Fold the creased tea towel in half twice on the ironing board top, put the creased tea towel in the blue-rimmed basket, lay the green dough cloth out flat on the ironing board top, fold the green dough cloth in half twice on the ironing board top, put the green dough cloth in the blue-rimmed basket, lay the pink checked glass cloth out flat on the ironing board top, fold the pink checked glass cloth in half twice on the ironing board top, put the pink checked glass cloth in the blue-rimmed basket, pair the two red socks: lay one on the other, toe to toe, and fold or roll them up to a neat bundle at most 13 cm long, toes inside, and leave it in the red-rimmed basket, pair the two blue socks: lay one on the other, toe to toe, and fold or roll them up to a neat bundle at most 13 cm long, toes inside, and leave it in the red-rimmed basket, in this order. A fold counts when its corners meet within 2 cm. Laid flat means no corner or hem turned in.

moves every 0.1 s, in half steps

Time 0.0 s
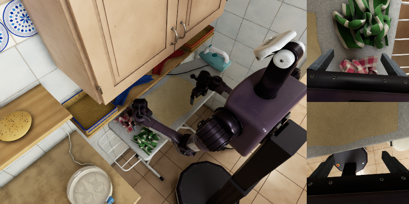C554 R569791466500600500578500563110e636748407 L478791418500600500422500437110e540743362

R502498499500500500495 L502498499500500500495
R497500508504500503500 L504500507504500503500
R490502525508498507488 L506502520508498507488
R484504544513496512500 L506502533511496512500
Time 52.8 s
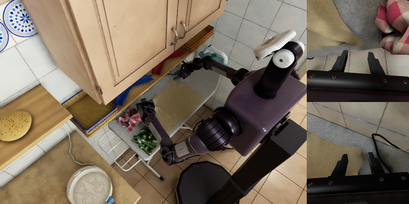C554 R534802529436575514520499598046e621728458 L475801465481575563404499471046e519740349

R513494500499478498500 L497496486497522499500
R513496500499480498500 L497496486499520498500
R517494507501484497500e461430542 L497496486499518498500
R513494503501484497500e468444530 L498498487499518498500
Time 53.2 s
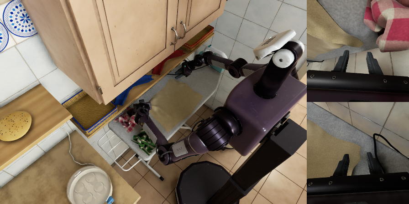C554 R537802531435576505506499600040e615716467 L474801462491576564401500487040e515738348

R506496490499484498500e482466518 L499498489500516500500
R504498482497486499500 L499498489498512501500
hold
R506494490
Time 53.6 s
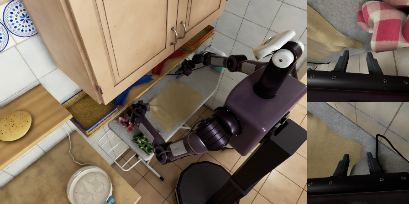C554 R537802530436576497496500600040e613712470 L474801461497577564400500496040e512736349

hold
hold
hold
hold
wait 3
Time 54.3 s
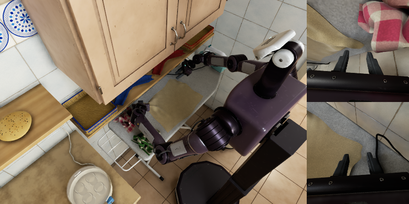C554 R538802530436577497496500600040e613712470 L474801461497577564400500496040e512736349

Re498502505 L502496499e494506505
R504494494e498504510 Le493514504
Re498502510 Le496516505
Re496500509 Le496514505
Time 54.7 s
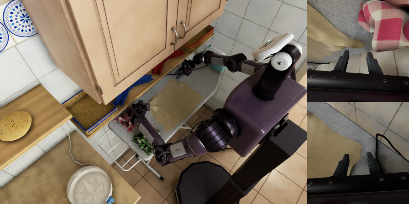C554 R538802531436577498496500600040e613712471 L474801461497577564400500496040e512739348

L501500497
Re497504504 Le496510506
L501498497
R504496491
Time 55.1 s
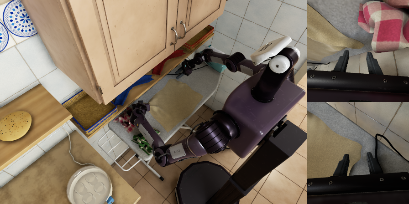C554 R538802531436577498496500600040e612713472 L474801461497577564400500496040e511742348

hold
hold
hold
R519484528508510498500e519520497
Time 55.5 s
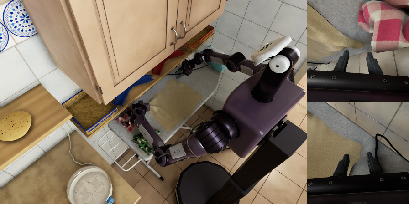C554 R538802531436577498496500600040e612713472 L474801461497577564400500496040e511742348

R514480524509512500500e541540493
R493494461496502502500e546542490
R489504443492502502500e536534491
R494494470496506502500
